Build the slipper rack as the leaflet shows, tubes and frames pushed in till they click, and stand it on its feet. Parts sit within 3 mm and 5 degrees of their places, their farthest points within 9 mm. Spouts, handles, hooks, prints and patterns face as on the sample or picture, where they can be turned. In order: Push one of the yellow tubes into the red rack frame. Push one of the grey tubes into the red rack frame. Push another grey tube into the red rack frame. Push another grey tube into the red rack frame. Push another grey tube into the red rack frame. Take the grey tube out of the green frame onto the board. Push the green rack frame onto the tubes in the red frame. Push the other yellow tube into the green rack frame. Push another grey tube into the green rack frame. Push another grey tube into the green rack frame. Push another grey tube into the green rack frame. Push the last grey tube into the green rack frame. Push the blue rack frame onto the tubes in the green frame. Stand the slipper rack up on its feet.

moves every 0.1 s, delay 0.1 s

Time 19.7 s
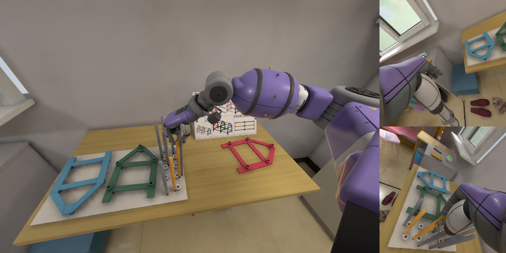C538 R494579330496600501401496516002t515534624i516557625m506544566r490541558e592537309 L373555209500600501556500417096t515512623i521394624m504394625r487393622e409563147 E466538

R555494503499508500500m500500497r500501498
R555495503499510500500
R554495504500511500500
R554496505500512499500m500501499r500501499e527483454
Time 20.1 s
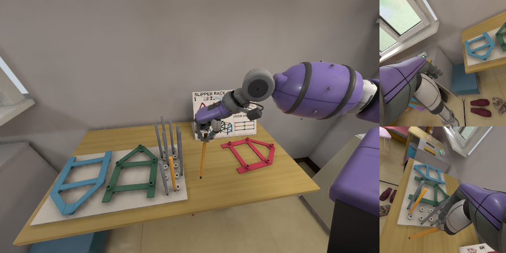C538 R515576331496600501404496527000t516539622i517551623m507544563r490542556e605530296 L373555209500600501556500417096t515512623i521394624m504394625r487393622e409563147 E466538

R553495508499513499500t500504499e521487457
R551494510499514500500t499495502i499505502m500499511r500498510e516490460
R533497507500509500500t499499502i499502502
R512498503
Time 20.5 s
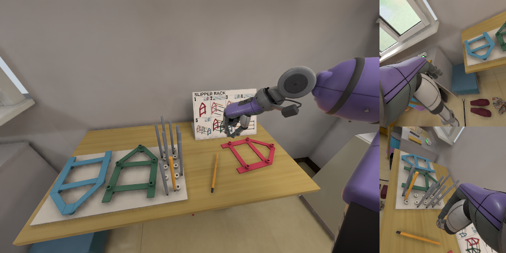C538 R537574335496600502411495546000t515537624i516554625m507543571r490540563e615523275 L373555209500600501556501417096t515512623i521394624m504394625r487393622e409563147 E466538

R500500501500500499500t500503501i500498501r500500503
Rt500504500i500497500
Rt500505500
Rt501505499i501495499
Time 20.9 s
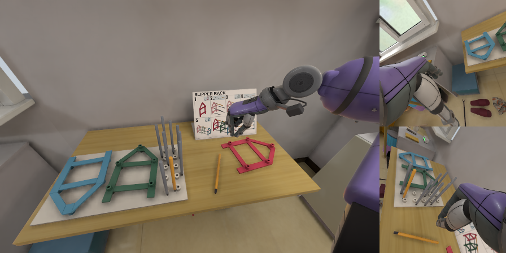C538 R537574335497600502411496546000t515540625i516552626m507543574r490540566e615523275 L373555209500600501556500417096t515512623i521394624m504394625r487393622e409563147 E466538

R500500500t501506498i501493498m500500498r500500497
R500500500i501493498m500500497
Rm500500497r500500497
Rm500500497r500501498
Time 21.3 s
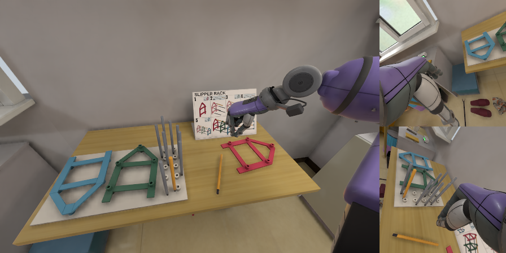C538 R537574335497600502411496546000t515540625i517551625m507543572r490540563e615523275 L373555209500600501556500417096t515512623i521394624m504394625r487393622e409563147 E466538

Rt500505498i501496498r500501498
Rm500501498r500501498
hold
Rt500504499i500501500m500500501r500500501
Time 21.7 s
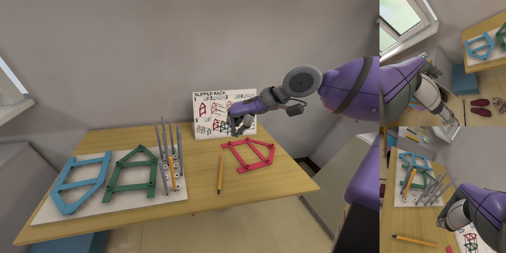C538 R537574335497600502411496546000t515539625i517549625m507544569r490541561e615523275 L373555209500600501556500417096t515512623i521394624m504394625r487393622e409563147 E466538

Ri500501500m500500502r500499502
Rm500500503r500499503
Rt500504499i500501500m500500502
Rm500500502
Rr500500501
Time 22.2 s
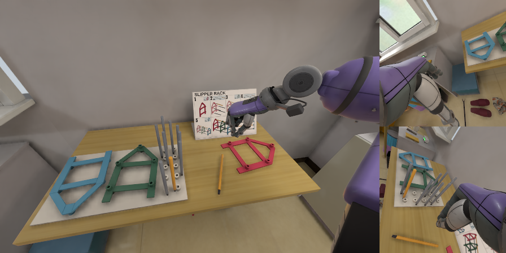C538 R537574335497600502411496546000t515538625i517549625m507544573r490540564e615523275 L373555209500600501556500417096t515512623i521394624m504394625r487393622e409563147 E466538

hold
Ri500502500r500500501
hold
hold
Rt500503499
hold
hold
Rt500504499
Ri500501500
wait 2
Rt500503499
Ri500502500
hold
Ri500501500
hold
Rt500504499
hold
R500499500
R500495500t500499499i499506501
R500489500t500491500i498515502m500500501r500500501
R501482503t500486499i498519501m500500502
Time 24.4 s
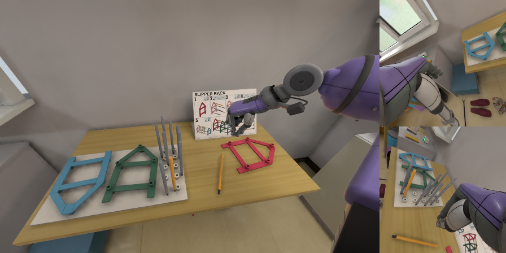C538 R537572335497600502411496546000t515536624i517553626m507544573r490540565e615523275 L373555209500600501556500417096t515512623i521394624m504394625r487393622e409563147 E466538

R501481507499500500500t500488500i498517500
R502502515498498501500
R503528521496497501500t500498500i499504499
R505543524495496501500
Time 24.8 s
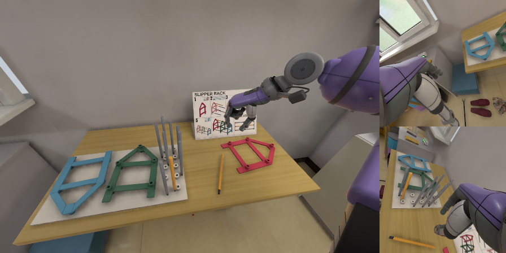C538 R538573340496600498410497544017t515525624i515569626m507544574r490540566e614524279 L373555209500600501556500417096t515512623i521394624m504394625r487393622e409563147 E466538

R505546525495495501500t500501500
R504546524494494501500
R504547524494494501500
R504547524494494501500
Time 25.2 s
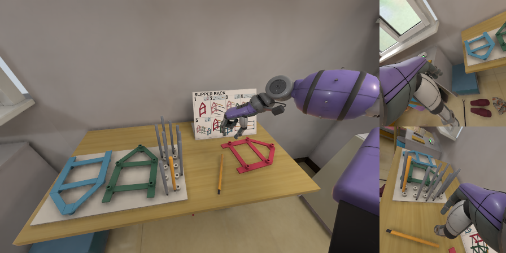C538 R540592350494599489407499536016t515526624i515569626m507544575r490540566e608530291 L373555209500600501556500417096t515512623i521394624m504394625r487393622e409563147 E466538

R504547523493494501500
R503547518494494501500
R503550513494495501500
R502550509495496501500
